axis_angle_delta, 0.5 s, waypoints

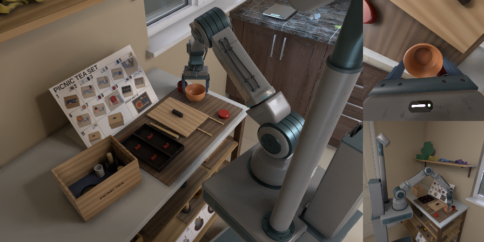R 619 -145 63, 2 0 -100, 65 76 1, 97. Base. Camera -226 583 892, 59 -44 -68, -62 -78 -3

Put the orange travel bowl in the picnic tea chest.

position: -1.0 3.7 3.0; rotation: -0.79 -0.59 -0.18 0.1; gripper: 8.7
base: 0.0 0.0 0.0
